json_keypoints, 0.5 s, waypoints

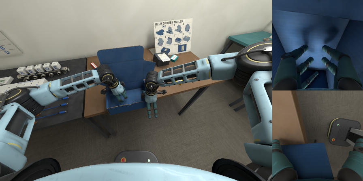R 425 -81 826, 2 -4 -100, -99 -16 -1, 112, tips 18 -94 113, 19 94 113, -19 89 117, -19 -97 110. L 474 87 853, 13 -25 -96, 94 33 4, 35, tips 19 19 131, 19 -32 134, -19 -19 131, -19 19 131. Base. Head 0 52. Camera 129 1 1344, 62 0 -79, 0 -100 0
{"right": {"points": [423.4, -76.8, 945.7, 490.3, -70.6, 826.4, 360.4, -92.1, 825.1], "thumb": [18.2, -93.7, 113.4], "index": [18.6, 94.4, 112.9], "middle": [-18.6, 89.2, 116.7], "ring": [-18.6, -97.2, 110.1]}, "left": {"points": [458.3, 116.4, 967.8, 499.5, 95.8, 853.6, 447.6, 77.6, 851.4], "thumb": [18.8, 19.1, 130.9], "index": [18.6, -32.2, 133.7], "middle": [-18.6, -19.0, 131.4], "ring": [-18.6, 19.0, 131.2]}, "base": [0.0, 0.0, 0.000], "head": [0.002, 0.902]}

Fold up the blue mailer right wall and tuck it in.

{"right": {"points": [449.7, -73.9, 951.5, 514.5, -59.4, 831.8, 386.7, -91.2, 831.2], "thumb": [18.2, -94.6, 112.4], "index": [18.6, 94.5, 112.3], "middle": [-18.6, 94.4, 111.9], "ring": [-18.6, -94.1, 112.3]}, "left": {"points": [490.2, 137.3, 971.5, 515.5, 122.2, 853.3, 474.5, 111.9, 853.4], "thumb": [18.8, 19.2, 130.9], "index": [18.6, -19.0, 130.6], "middle": [-18.6, -19.5, 131.3], "ring": [-18.6, 19.6, 131.2]}, "base": [-0.1, 0.1, 0.000]}
